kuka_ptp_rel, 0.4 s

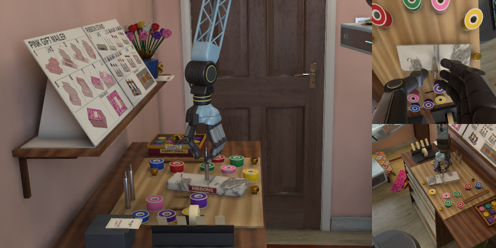R joints 13 64 21 103 -54 24 -104, 683 35 141, 0 0 -100, -88 47 0, 27, tips 0 -26 176, 30 23 178, 0 24 178, -30 24 178. Torso joints 859. Camera 799 1703 680, -3 -97 -25, -100 5 -4

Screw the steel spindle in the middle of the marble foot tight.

GRIP(13.5)
SET_thumb({thumb_x 0.0, thumb_y 6.9, thumb_z 0.2})
SET_index({index_x 0.0, index_y -5.9, index_z -0.1})
SET_middle({middle_x 0.0, middle_y -7.7, middle_z 0.0})
SET_ring({ring_x 0.0, ring_y -7.9, ring_z 0.0})
